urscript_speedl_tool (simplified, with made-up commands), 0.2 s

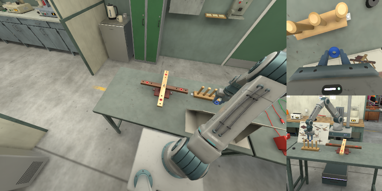R 577 640 388, 0 100 0, 90 0 -43, 37. Base. Camera 728, 0 82 58, 100 0 0

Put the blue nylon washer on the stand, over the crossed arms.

speedl(in_tool([-0.010, -0.229, -0.044, 0.00, 0.00, 0.00]), a=5)
rq_move(193)
set_base([0.000, 0.000, 0.00])
